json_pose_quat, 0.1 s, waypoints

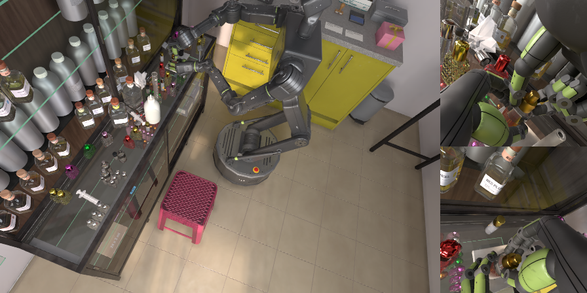R 618 -53 82, 1 1 -100, 64 -77 0, 18, tips 14 29 124, 23 62 125, 6 62 124, -10 43 56, -22 42 50. L 618 -52 46, 70 -58 -42, -64 -77 1, 27, tips 15 -25 124, 24 -66 125, 6 -68 125, -10 -43 56, -22 -42 50. Base. Camera 314 1059 1142, -5 -50 -86, -97 -18 16
{"right": {"position": [0.618, -0.053, 0.082], "rotation": [0.001, -0.940, -0.340, -0.004], "gripper": 0.018, "thumb": [0.014, 0.029, 0.124], "index": [0.023, 0.062, 0.125], "middle": [0.006, 0.062, 0.124], "ring": [-0.010, 0.043, 0.056], "little": [-0.022, 0.042, 0.050]}, "left": {"position": [0.618, -0.052, 0.046], "rotation": [0.184, 0.794, -0.284, 0.505], "gripper": 0.027, "thumb": [0.015, -0.025, 0.124], "index": [0.024, -0.066, 0.125], "middle": [0.006, -0.068, 0.125], "ring": [-0.010, -0.043, 0.056], "little": [-0.022, -0.042, 0.050]}, "base": [0.000, 0.000, 0.000]}

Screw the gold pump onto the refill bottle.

{"right": {"position": [0.619, -0.055, 0.082], "rotation": [0.002, -0.930, -0.369, -0.004], "gripper": 0.022, "thumb": [0.015, 0.026, 0.124], "index": [0.023, 0.065, 0.125], "middle": [0.006, 0.065, 0.124], "ring": [-0.011, 0.042, 0.056], "little": [-0.021, 0.041, 0.052]}, "left": {"position": [0.619, -0.051, 0.046], "rotation": [0.188, 0.794, -0.279, 0.507], "gripper": 0.013, "thumb": [0.019, -0.055, 0.113], "index": [0.022, -0.053, 0.121], "middle": [0.006, -0.054, 0.119], "ring": [-0.010, -0.042, 0.056], "little": [-0.021, -0.041, 0.051]}}
